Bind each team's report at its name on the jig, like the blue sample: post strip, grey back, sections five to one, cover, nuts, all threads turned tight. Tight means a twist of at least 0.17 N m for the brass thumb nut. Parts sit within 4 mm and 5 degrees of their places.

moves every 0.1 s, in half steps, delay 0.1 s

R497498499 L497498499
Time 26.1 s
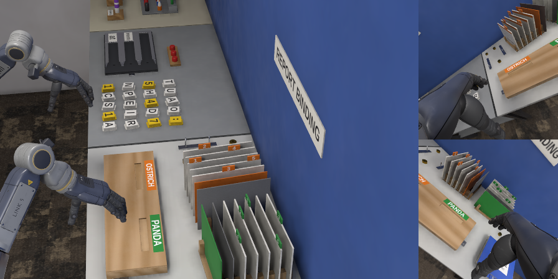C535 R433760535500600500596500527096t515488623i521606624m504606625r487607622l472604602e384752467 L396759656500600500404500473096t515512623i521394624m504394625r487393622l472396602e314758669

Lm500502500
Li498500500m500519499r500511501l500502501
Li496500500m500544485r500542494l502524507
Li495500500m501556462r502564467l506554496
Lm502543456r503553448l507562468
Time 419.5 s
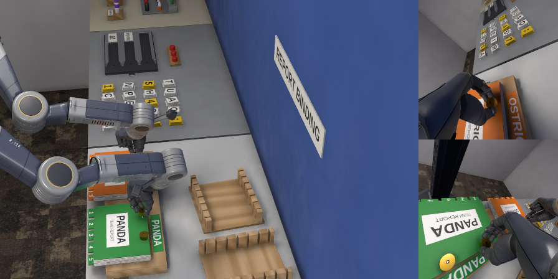C535 R454798584500600500425500566015t515530624i523560625m504560625r490543556l478542551e412730532 L443798648500600500547500412016t515469624i523438625m507438625r490457556l478458551e381731604

hold
hold
R496500500 L497500499499500503500
R496502500 L499502498498500505500
R496502500 L500502500498500505500
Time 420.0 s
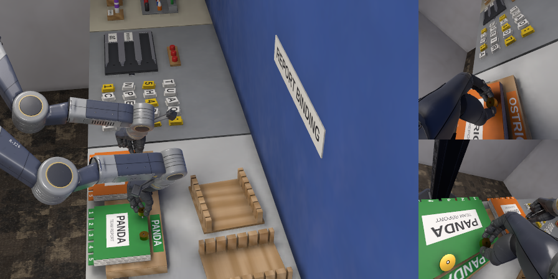C535 R453798584500600500425500566015t515530624i523560625m504560625r490543556l478542551e412730531 L443798648499600500547501412016t515469624i523438625m507438625r490457556l478458551e382731604

R496504500 L498504501498500505500
R496506500 L496506502
R496506502 L496506502
R496506502 L496506502
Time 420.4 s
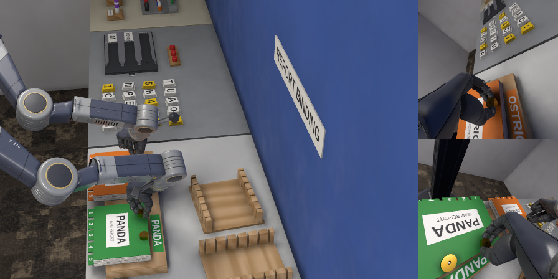C535 R453799583500600500425500566015t515530624i523560625m504560625r490543556l478542551e412730532 L444799648495600499547502412016t515469624i523438625m507438625r490457556l478458551e384730606

R497506499 L498506501
R497506499t503535485i497480492m501484492 L498508501
R497504499
R496502500 L496502500
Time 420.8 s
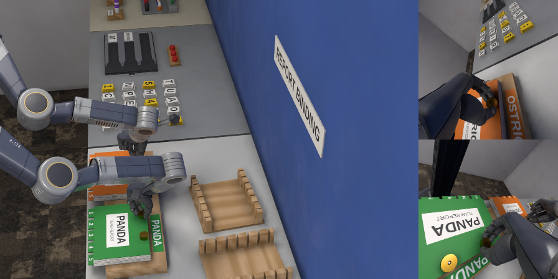C535 R453801584500600500425500566015t514530624i523560625m504560625r490543556l478542551e412730533 L444801648495600499547501412016t515469624i523438625m507438625r490457556l478458551e384730607

Lt506467485
hold
hold
R497498499500506500500e503494496 L496498502500506500500
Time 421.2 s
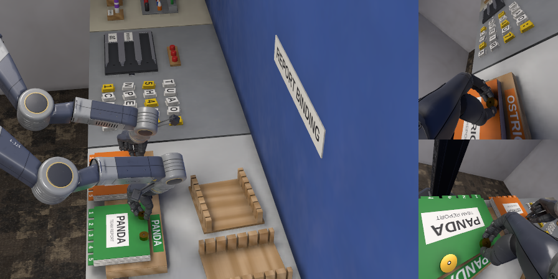C535 R453801584500600500425500566016t514530624i522560626m505560625r490543556l478542551e412731533 L444801648495600499547502412016t516469624i523438625m507438625r490457556l478458551e384731607

R498498501500520500500 L498498501500520500500
R496496502500552500500 L498498501502552499500
R496496502500582500500 L496496502501582497500e416544465
R498496501502596499500 L496496502499596498500
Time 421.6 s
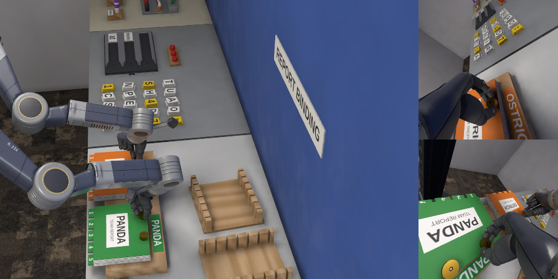C535 R453801584499600500439500580016t513530624i522560625m506561625r490543556l478542551e409733527 L443801648495600500530502405016t517469624i523437625m507439625r490457556l478458551e378734604

R498496501501600497500e417554443 L496498502500600500500
R499496503499600498500 L498498501502600499500t502467486i498519493m499515493
R499496503500600500500 L498498501502600499500
R500498500500600500500 L498498501502600499500
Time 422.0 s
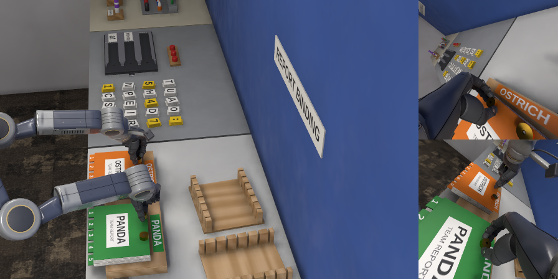C535 R453801584500600500508500600016t512530624i522560626m506561625r490543556l478542551e390745514 L443801648497600503458501409016t518469624i523437625m507439625r490457556l478458551e357745602

R500498500502598499500 L498498501502598499500
R499498498499596498500 L498498501501596497500
R499498498499596498500 L496500500499596498500
R499498498500594500500 L496498500500594500500
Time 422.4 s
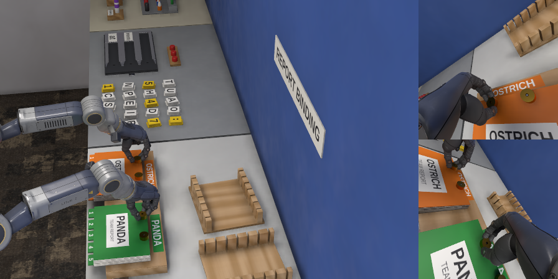C535 R453801584501600501573499568016t512530624i522560626m506561625r490543556l478542551e372756519 L443801648501600505408503462016t517469624i524438625m508439625r490457556l478458551e343756616

R499498498498592501500t507534485i498481492 L498498501500592500500e527510542
R499498498498592501500 L498500501498592501500
R499498498499594498500 L499498498498592501500
R497498499497596499500e572484529 L497498499500596500500
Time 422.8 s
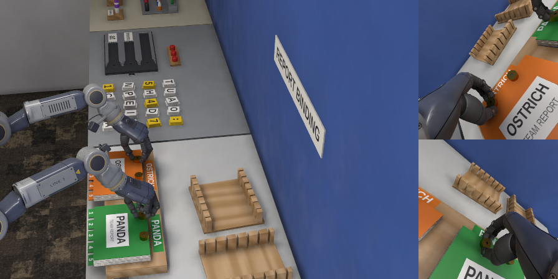C535 R453801584501600501600499505016t513530624i522560626m506561625r490543556l478542551e368760530 L444801649504600504405502530016t517469624i524437625m508438625r490457556l478458551e347760627

R497496499498598501500 L498498501499600498500
R497498499500600500500 L496498502499600498500e603466530
R496498500499600498500 L496498502500600500500
R495498498500600500500 L496500502502600499500
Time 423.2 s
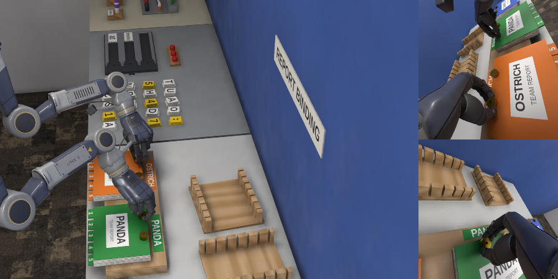C535 R454801584501600499577498437016t513530624i522560626m506561625r490543556l478542551e383756539 L444801648506600500449503586016t517469624i524437625m508438626r490457556l478458551e367755631

R495498498502600499500 L496500502502598499500
R495498498500598500500 L496500500500598500500
R496498497500598500500 L496500497500598500500
R496498497500572500500 L497500499500572500500
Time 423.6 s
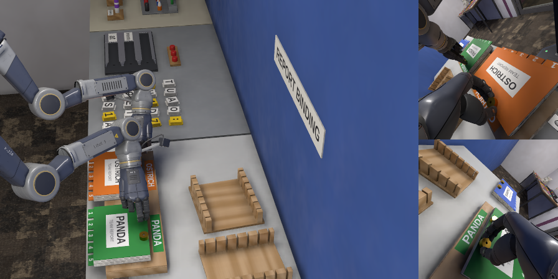C535 R453801584501600498513498401016t514530624i522560626m506561625r490543556l478542551e395747556 L444801648505600496522503598016t516469624i524437625m508438625r490457556l478458551e384746642

R497498499500532500500 L497500499500532500500
hold
R496498500502500499500
hold
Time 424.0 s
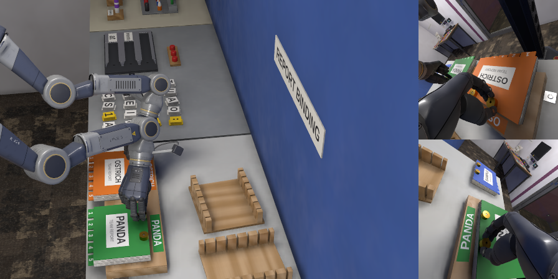C535 R453801583500600498480498402016t514530624i522560626m506561625r490543556l478542551e399742563 L444801648503600495553503585016t516469624i524437625m508438626r490457556l478458551e390740646

Rt505533486m499484492 Lt503469486m498515492
R497498499500498500500t502517495i500491497m500492497 Lt501484495i498509497m499508497
R497498499500496500500t499500500i500501500m501500500 L497500499502496499500t500501500i500499500m501500500
R497498499500490500500t500498500i500502500m501502500 L497500499502490499500t500502500i500498500m501498500
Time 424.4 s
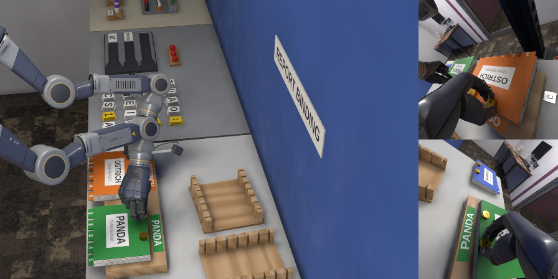C535 R453801583500600498480498402016t514530624i522561626m505560625r490543556l478542551e399742562 L444801648503600495552503585016t516469624i524437625m507438625r490457556l478458551e390740646

R497500499500482500500t499497500i499503500m500503500 L496500500499482498500t500503500i500497500m500497500
R497500499500456500500t499497500i499503500m500504500e486522467 L496500500500454500500t501503500i500497500m500497500e479520479
R498496501502420499500t500494500i500506500m500507500r500498502l500499502 L496498500501420502500t500506500i500495500m499494500r500501502l500501502
R495496503500398500500t500497500m500507500r500497504l500499503 L496496500502398504500t500504500m499495499r500503504l500501503
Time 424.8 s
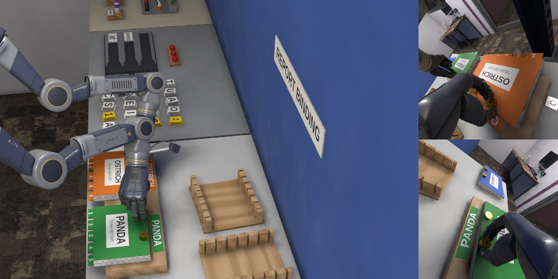C535 R453801584500600498498498400023t514527625i522564626m506564626r490543556l478542551e397745559 L444802648504600496536502593023t516472624i524434625m508434626r490457556l478458551e387743644

R494496501500392500500t501499500i501503500m500504500r500498507l501498506 L495494498503392505500i499498500m499497499r500502506l501503504
R495496498501392502500m500501500l500499504e442538417 L496494497501392506500i499500500m499500500r500501504l501501505e430536447
R496494497501392502500m500499500r500500504l500500503 L499494498500392504500r500500502
R499496498500394500500r500500502l500500502 L499496498499394503500i500501500r500500502l500500503
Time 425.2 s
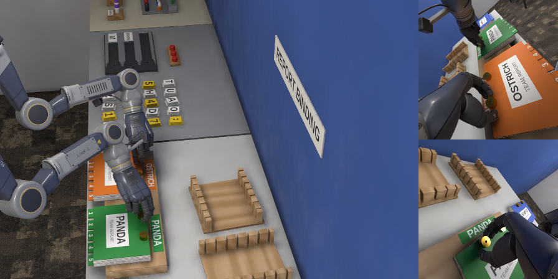C535 R453801584500600499570499428031t515524625i523569626m506570626r490540562l478540556e385755541 L443801649502600500459501591031t516476624i524430625m507430625r490460562l479461555e372753633

R502498499500396500500r500500502 L499498498499396503500r500500502e407526469
R499498498500398500500r500500502 L499498498498398501500r500500502l500500502
R501498497500402500500i501500500l501500501e461504461 L501498497500402500500r500500502e424514486
R501500497500406500500r500500501e494492452 L501498497500406500500r500500502e445504478
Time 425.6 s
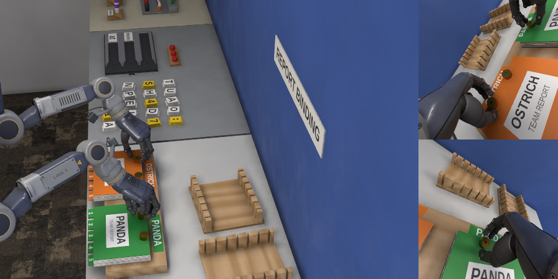C535 R453800584500600500600500499030t515524625i523569626m506569626r490540565l478540558e369760531 L443800648500600500406500535030t516476624i524431625m506431626r490460564l479461558e352759627

R502502495500406500500 L500500496499406498500e471488450
R500502496500406500500l500499501 L497502495500406500500
R500500496501404502500 L496502493501406502500
R500500496501402502500 L497500495499402503500
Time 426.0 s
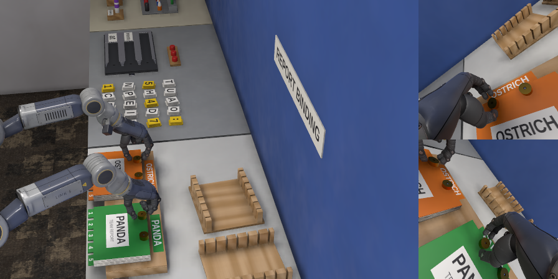C535 R453800584501600499576500565030t515524625i524569626m506569626r490540566l479540559e372756520 L443800649501600499406501465030t516476624i524431625m506431626r490460566l479461559e344757617

R501498497501402502500 L500500496499400503500
R501498502501400502500 L501500497499398503500
R502496504501396502500 L502496499501396502500
R500494504500392500500 L501494502500392500500
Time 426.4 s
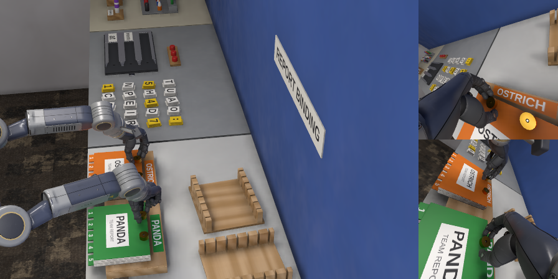C535 R453801583500600499512501599030t515524625i524569626m506569626r490540566l478539559e390745513 L443801648500600499455499411030t516476624i524431625m506431626r490460566l479461559e355745601

R497496504500390500500 L499498503500392500500e610442511
R498504501500392500500 L498506501501392502500
R498504501500420500500 L498504501500420500500
R497500504500464500500 L497498504502464499500
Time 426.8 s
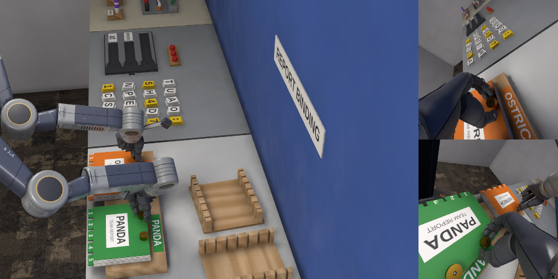C535 R453801583500600499444501583030t515524625i524569626m506569626r490540566l478539559e410732528 L444801647501600499524499403030t516476624i524431625m506431626r490460566l479461559e377733602

L496498500
hold
L497498499
hold
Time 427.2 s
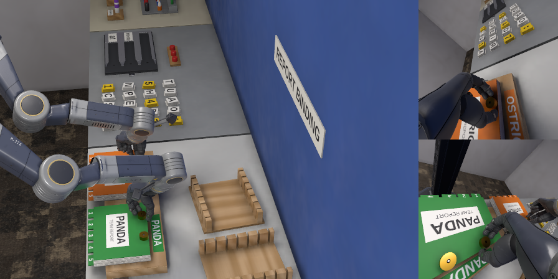C535 R453801584501600500425501566030t515524625i524569626m506569626r490540566l478539559e413729533 L443801648501600500548500412030t516476624i524431625m506431626r490460566l479461559e381731605

hold
L501502502
L499500503
R497498499
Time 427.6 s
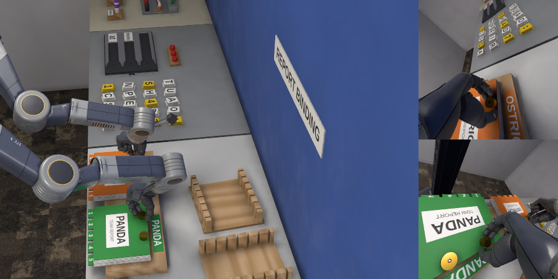C535 R454802583500600500425501566030t515524625i524569626m506569626r490540566l478539559e413729533 L444802648501600500548500412030t516476624i524431625m506431626r490460566l479461559e382731605

hold
hold
R496498502500502500500t500506500i500493500m500494500 L496500500498502501500t499495500i500505500m500506500
R496498502501504502500 L496500500498504501500
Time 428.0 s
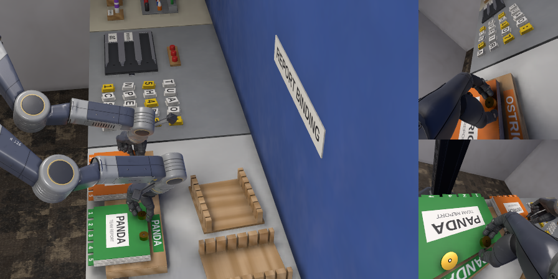C535 R454801583501600500425501566030t515524625i524569626m506569626r490540566l478539559e413729533 L444801648501600500548500412030t516476624i524431625m506431626r490460566l479461559e382731605

R496498500501506502500t500506500m500494500 L496498500500504500500i500505500m500506500
R496496500500510500500t501509498i499494498m500496498r500500499l500500499 L497496499500510500500t500499500i500501500m500501499
R496498500499540498500t500502500i499498499m500498500r500500501l501500500e478518455 L497498499500540500500t501492498i499504499m500505498r500500499l500500499e465514479
R496498500499574498500t500502499m501498499 L497498499499574498500t502483495i499508497m499509496r500500497l500500497
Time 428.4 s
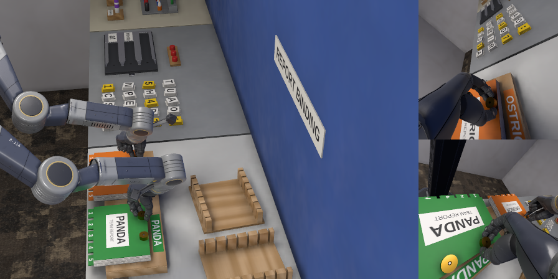C535 R453801584500600500428500570019t515529625i524563626m506564626r490540566l478539559e412730531 L444801648500600500544500410021t515472624i524436626m506435626r490460566l479461559e381732604

R496496500502590499500r500500501 L496496500499590498500t501484495l501500497
R497496499502592499500t501503499i500498499 L496496500500592500500t501483494i499509497r500500497e416542487
R498496501500592500500e426544454 L496496502500592500500t500482494i498510497m500510496r500500497l501499498
R496498502500592500500t502504500m500497499 L497496504499592498500t500480492i498512496m500511495l500500498
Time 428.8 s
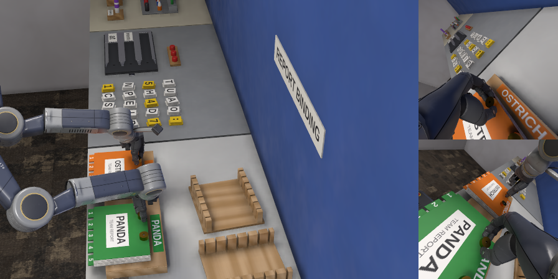C535 R453801583500600500482500598020t514529624i524564626m507564626r490540566l479539559e398740516 L443802648500600499484499401017t517469624i524436625m505437625r490460563l479461556e363740599

R496498502500592500500t501503499 L497496504501590497500t500478491i498513495m500512494r500500497l500500498
R496498502500590500500t501508498i499496499m499496498r500500498l500500499 L496496502501590497500t500477491i498513496r500500497l500500498
R496498502500590500500t502512496i499493498m499493497r500500497l500500497 L498496501501592497500i498512496m500511495l500499498
R496498502500592500500t502514496 L496498502499592498500t499478491r500499498l500499498
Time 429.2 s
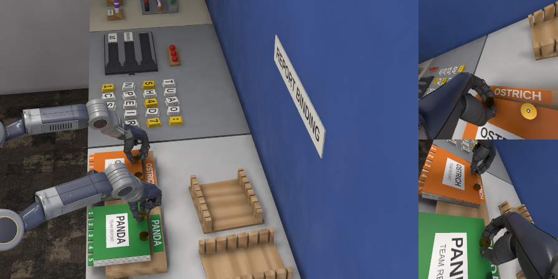C535 R453801583500600500548500588019t514530624i524564625m507564626r490540566l479539559e381750513 L443801648500600499425499434016t517468623i524437625m506437624r490460559l479460554e349749605

R498498501500592500500t502515496i498492498m500492497r500500497 L496498502500592500500
R498498501500592500500t502515496r500500497l501501497 L498498501500592500500t499479492i499511496m500510496r499499498l500499498
R496498502498592501500e491514549 L499498503498592501500
R496498502498592501500t502514496i499493498r500500497 L499498503497592499500
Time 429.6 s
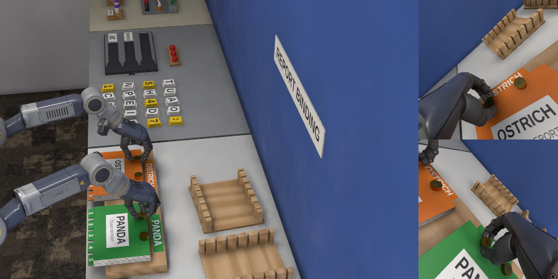C535 R453801584500600501593500537017t514531624i524563625m507563625r490540562l479539556e368759524 L443801648500600500400500497017t516469623i523437625m506438624r490459557l478459552e345759622

R498498501497592499500t502511497i499494498m499494498r500500497l500500498 L498498501497592499500t498480493i498510497r500498499e580486514
R498498501497592499500t502509497i499495498m499495498l500500498 L498496501497594499500m500509496
R498498501498594501500t502507498i499496499m500496499r500501497 L498496501499594498500
R496498502498594501500l500501499e580470555 L496496502499592498500t499481493
